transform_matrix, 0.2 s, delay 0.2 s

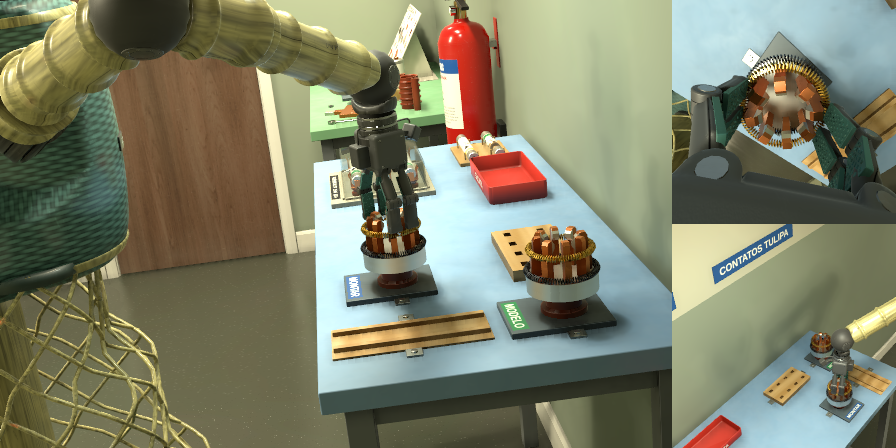R 632 -335 1005, 1 1 -100, 26 -97 -1, 82. Base. Camera 371 -1821 1493, 11 95 -31, 98 -16 -13
matrix: 0.966 0.260 0.007 0.632 0.260 -0.966 0.008 -0.335 0.009 -0.006 -1.000 1.005; gripper: 0.082
base: 0.000 0.000 0.000

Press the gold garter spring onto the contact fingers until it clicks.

matrix: 0.966 0.260 0.006 0.631 0.260 -0.966 0.010 -0.335 0.009 -0.008 -1.000 0.995
